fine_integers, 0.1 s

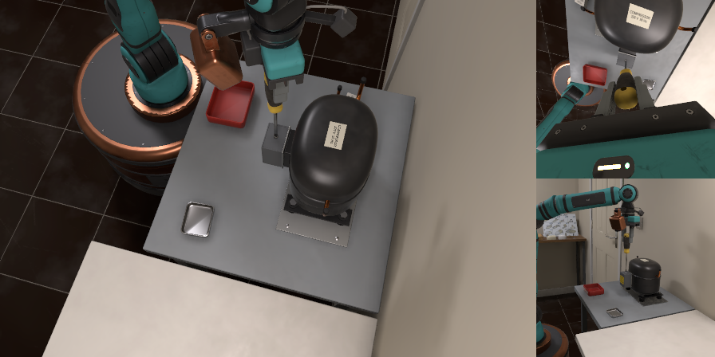R 648 -126 311, 0 0 -100, 77 -63 0, 31. Camera 876 -419 864, -24 27 -93, 79 61 -3
64793,-12572,31061,28352,13417,5,3101

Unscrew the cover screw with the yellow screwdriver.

64598,-12508,30644,22985,21248,80,2151
